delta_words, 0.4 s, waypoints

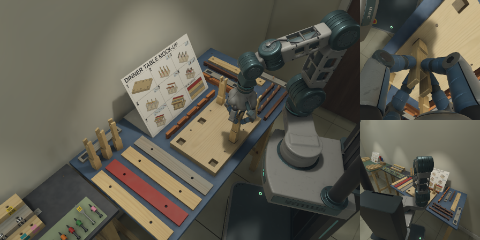R 226 883 758, -1 100 0, -76 0 65, 23, tips 0 -22 157, 15 0 156, 0 21 158, -16 0 155. Base. Camera 1881, 0 76 65, 100 0 0

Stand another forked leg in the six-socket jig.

R right 1 down 10 close 15t500518491i480499487m500470482r518499489 B500500500
